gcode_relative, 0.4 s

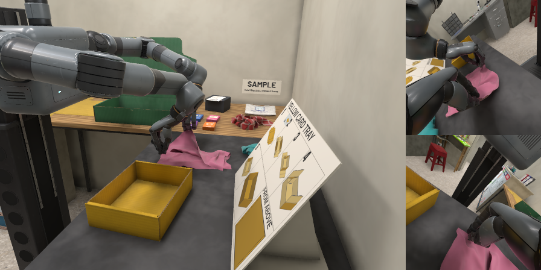R 402 38 51, 0 -1 -100, -99 12 0, 0, tips 15 40 123, 24 49 124, 6 50 124, -13 51 121. L 460 193 89, -1 0 -100, 0 100 0, 0, tips 16 -38 125, 24 -53 126, 6 -52 125, -13 -47 121. Base. Camera 680 -813 444, -14 92 -35, 99 16 1

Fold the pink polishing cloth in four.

T1 G91 G1 X0.2 Y0.1 Z-2.0 A0.0 B0.0 C0.5 S14.3
T1 M100 (thumb) -0.4 -15.3 1.4
T1 M100 (index) 0.9 15.8 2.5
T1 M100 (middle) 0.0 12.1 1.1
T1 M100 (ring) -1.4 13.9 1.0
